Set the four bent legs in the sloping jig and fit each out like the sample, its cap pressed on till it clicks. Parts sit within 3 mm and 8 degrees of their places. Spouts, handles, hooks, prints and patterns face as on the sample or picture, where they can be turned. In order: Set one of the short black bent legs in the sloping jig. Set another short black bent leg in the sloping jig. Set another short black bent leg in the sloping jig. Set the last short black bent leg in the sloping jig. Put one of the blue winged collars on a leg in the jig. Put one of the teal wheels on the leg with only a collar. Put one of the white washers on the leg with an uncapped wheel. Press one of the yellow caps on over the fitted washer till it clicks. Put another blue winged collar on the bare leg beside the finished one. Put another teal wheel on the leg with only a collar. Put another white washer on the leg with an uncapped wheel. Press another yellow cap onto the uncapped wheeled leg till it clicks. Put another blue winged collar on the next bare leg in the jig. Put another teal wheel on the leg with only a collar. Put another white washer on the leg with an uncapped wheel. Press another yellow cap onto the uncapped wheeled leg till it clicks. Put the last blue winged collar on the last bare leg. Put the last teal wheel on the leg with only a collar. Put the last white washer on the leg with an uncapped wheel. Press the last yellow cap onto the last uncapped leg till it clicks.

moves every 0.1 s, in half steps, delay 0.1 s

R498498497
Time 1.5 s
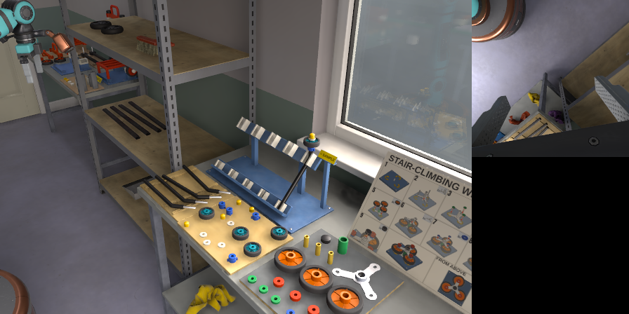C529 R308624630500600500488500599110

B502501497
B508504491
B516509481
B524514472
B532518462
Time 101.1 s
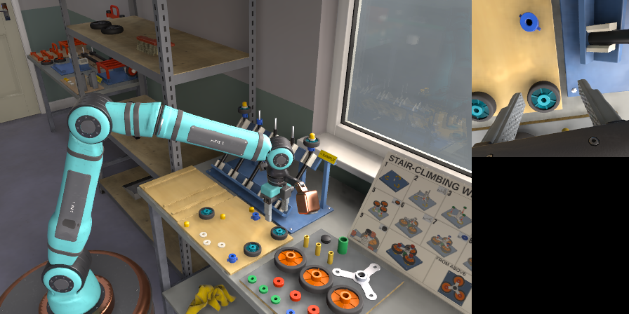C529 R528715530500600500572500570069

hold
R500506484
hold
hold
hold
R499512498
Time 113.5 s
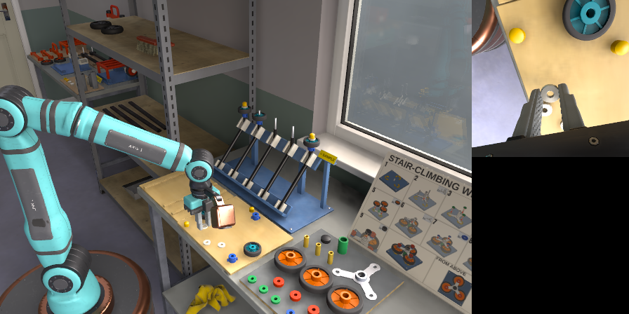C529 R468716531500600499579500561022

R551422607
R554426610
R555426612
R555426612
R553426613
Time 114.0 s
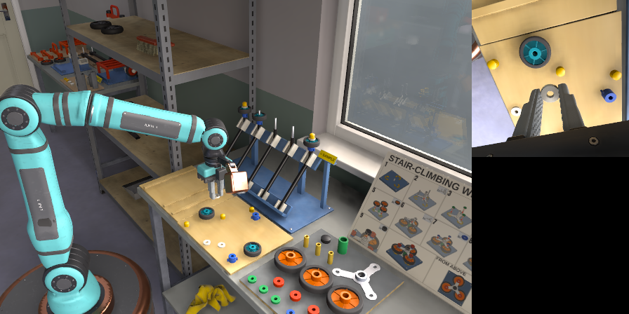C529 R479700552500600499579501561022

R553426613
R555426612
R555426612
R555426612
R552426612
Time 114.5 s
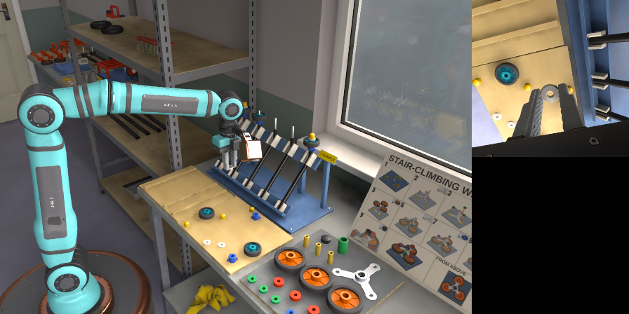C529 R490686575500600499579501561022

R552424612
R554424610
R555426612
R555426612
R555428612
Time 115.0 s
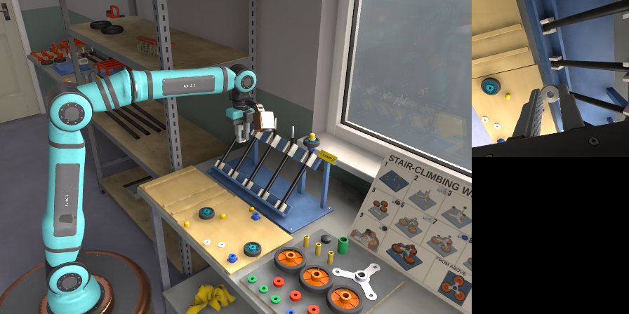C529 R502671598500600499579501561022

R553430613
R556442616
R557454618
R552470604
R540482583
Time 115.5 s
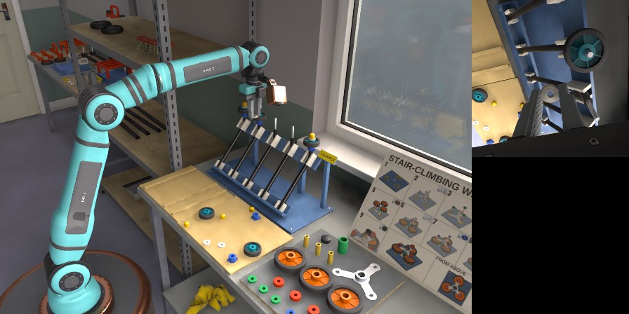C529 R513659621500600499579500561022

R524490550
R510494525
hold
hold
hold
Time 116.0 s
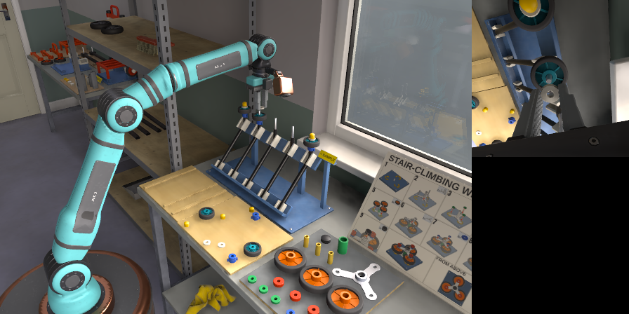C529 R518658630500600500579500561022

R491504507
R486510514
R484516515
R489520509
R496522501
R499524498
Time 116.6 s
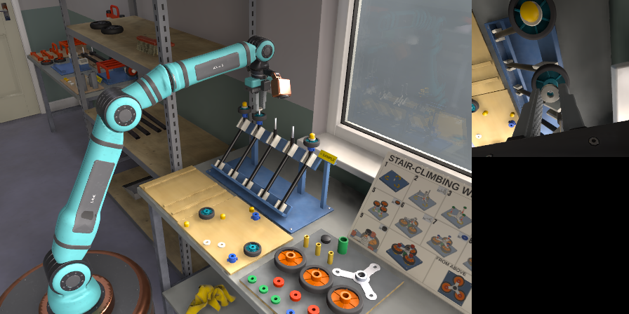C529 R516661632500600500579500561022

R499518498
R499514498
hold
hold
hold
